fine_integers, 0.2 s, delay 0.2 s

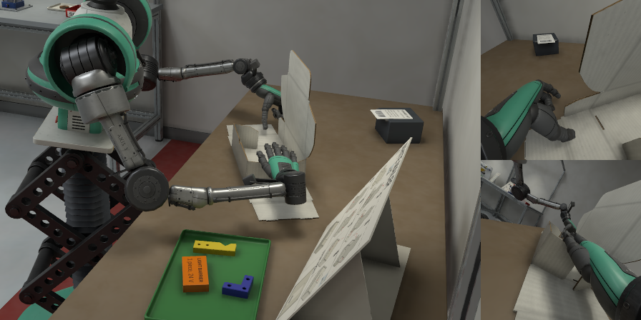R 463 -98 11, -13 58 -80, 4 81 58, 28, tips 50 105 74, 27 143 97, 5 153 102, -18 145 98, -39 124 84. L 525 231 36, 5 -58 -81, -99 -11 2, 51, tips 15 -2 125, 15 -91 126, 6 -43 74, -10 -40 66, -21 -39 60. Base. Camera 294 -1463 748, 6 90 -44, 100 -5 4
46259,-9766,1057,-31,-28574,-9166,2807,5021,10533,7442,2677,14338,9659,479,15342,10192,-1752,14462,9763,-3940,12381,8441,52488,23082,3550,19802,-17570,6210,5086,1530,-162,12465,1481,-9148,12550,619,-4348,7403,-982,-4013,6619,-2141,-3935,5992,0,0,0

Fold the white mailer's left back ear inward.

46040,-9638,-449,-94,-28424,-9069,2974,4985,10317,7743,2681,14350,9645,474,15300,10232,-1740,14426,9789,-4041,12185,8641,47673,20376,3512,19673,-17360,6373,5101,1536,-161,12468,1484,-9164,12549,632,-4350,7451,-987,-4021,6645,-2123,-3935,6004,8,-12,-2
